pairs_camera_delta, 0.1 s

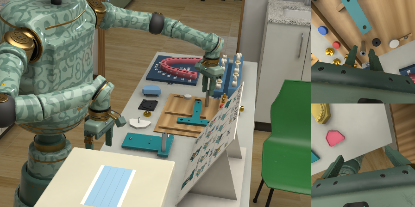R -176 148 1630, -4 90 44, -40 39 -83, 110. L 220 -53 2181, -5 90 43, -56 -39 73, 31. Base. Camera 974, 4 -90 -44

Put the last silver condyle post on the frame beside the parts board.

L: position x=-1 y=+16 z=+9 rotation rx=+0.0 ry=+0.4 rz=+0.1 | base forward=+0 left=+0 turn_left=+0.0
